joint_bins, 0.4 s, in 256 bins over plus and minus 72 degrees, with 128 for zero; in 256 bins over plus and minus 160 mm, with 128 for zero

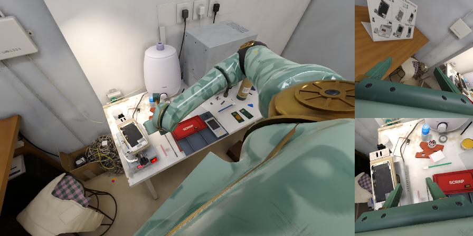R joints 73 57 -106 125 49 -86 -55, 430 -263 136, 53 -13 -84, -23 -97 0, 63. L joints -7 116 -82 135 -59 -86 28, 239 457 247, 91 -6 -41, 10 -93 36, 110. Torso joints 375. Base. Head -46 51. Camera 106 -55 656, 43 -45 -78, -72 -69 0

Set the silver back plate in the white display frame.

122 159 124 137 108 149 117 151 128 128 128 128 128 128 128 255 128 128 128 128 128 128
